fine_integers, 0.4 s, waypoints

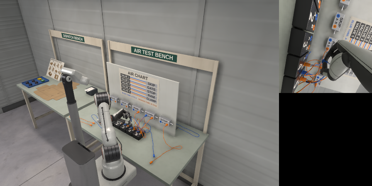R 560 275 985, 55 -76 -33, 83 55 11, 0, tips 26 51 154, 26 80 158, 9 65 88, -14 61 79, -31 59 71. Base. Camera -537 -763 2063, 67 57 -46, 64 -77 -2
56015,27501,98465,9849,16823,-5558,9,2585,5069,15437,2630,7953,15766,899,6462,8808,-1398,6124,7854,-3128,5948,7130,0,0,0

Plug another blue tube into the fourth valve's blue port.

55961,27566,93700,9350,16650,-6192,0,2646,6073,14941,2809,6933,15227,900,6477,8826,-1417,6121,7820,-3150,6026,7070,12,9,0
